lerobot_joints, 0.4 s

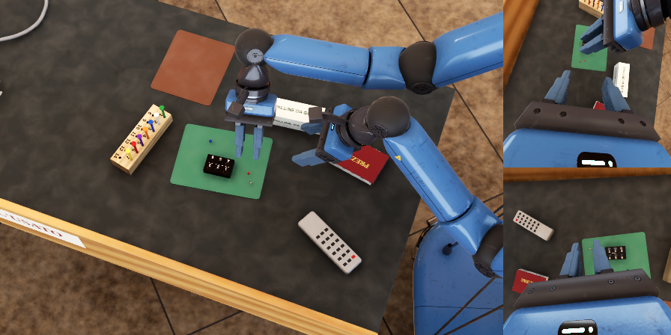R joints 3 40 63 35 -98 100, 673 -115 136, 6 57 -82, 99 -11 0, 24. L joints -40 21 105 -18 -90 -158, 558 -100 203, 63 -13 -77, -21 -98 -1, 60. Torso joints 726. Base. Camera 564 597 1631, 6 -41 -91, -100 -5 -4
{"right_j1.pos": 2.7, "right_j2.pos": 39.8, "right_j3.pos": 62.9, "right_j4.pos": 35.5, "right_j5.pos": -98.2, "right_j6.pos": 100.4, "right_grip.pos": 26, "left_j1.pos": -40.4, "left_j2.pos": 21.1, "left_j3.pos": 105.4, "left_j4.pos": -17.9, "left_j5.pos": -90.1, "left_j6.pos": -158.1, "left_grip.pos": 64, "t1.pos": 726.4, "forward.pos": 0.0, "left.pos": 0.0, "turn_left.pos": 0.0}

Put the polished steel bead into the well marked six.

{"right_j1.pos": 2.7, "right_j2.pos": 40.0, "right_j3.pos": 63.4, "right_j4.pos": 35.5, "right_j5.pos": -98.8, "right_j6.pos": 100.8, "right_grip.pos": 26, "left_j1.pos": -40.4, "left_j2.pos": 21.4, "left_j3.pos": 105.8, "left_j4.pos": -17.9, "left_j5.pos": -90.9, "left_j6.pos": -158.4, "left_grip.pos": 64, "t1.pos": 682.3, "forward.pos": 0.0, "left.pos": -0.2, "turn_left.pos": 0.0}
